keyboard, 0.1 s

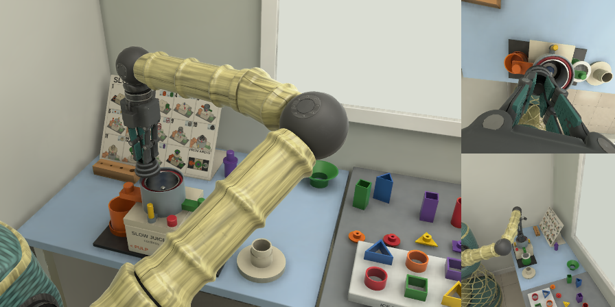R -223 643 1049, 0 100 0, 87 0 -49, 18. Base. Camera 926, -1 53 85, 100 1 0

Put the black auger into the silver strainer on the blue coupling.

> d9 f2 s3 x8
